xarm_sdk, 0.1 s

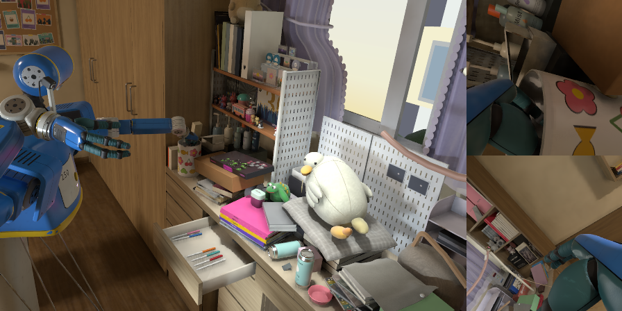R 364 -343 725, 93 33 -17, 32 -94 -12, 96, tips 15 -12 123, 21 106 124, 4 106 125. L 506 728 256, -22 40 -89, -80 -60 -7, 9, tips 15 -30 125, 15 -63 125, 7 -44 74. Base. Camera 523 -1159 1034, 11 91 -39, 99 -9 6
right.set_servo_cartesian([363.8, -343.2, 724.7, -144.6, -78.3, -16.1])
right.set_gripper_position(850)
right.move_thumb(15.0, -12.0, 123.1)
right.move_index(21.2, 105.6, 124.3)
right.move_middle(4.0, 106.3, 125.3)
left.set_servo_cartesian([506.2, 727.6, 255.8, -175.5, 26.5, -51.1])
left.set_gripper_position(75)
left.move_thumb(15.4, -30.0, 124.6)
left.move_index(15.1, -63.5, 125.4)
left.move_middle(6.5, -43.7, 73.7)
base.move(0.0, 0.0, 0.0)

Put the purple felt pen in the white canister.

right.set_servo_cartesian([363.8, -343.3, 724.8, -144.3, -78.3, -16.4])
left.set_servo_cartesian([506.2, 728.4, 266.9, -175.5, 26.5, -51.1])
left.set_gripper_position(74)
left.move_thumb(15.2, -30.0, 124.6)
left.move_index(15.0, -63.6, 125.9)
left.move_middle(6.5, -43.7, 74.0)
base.move(0.1, 0.0, 0.0)
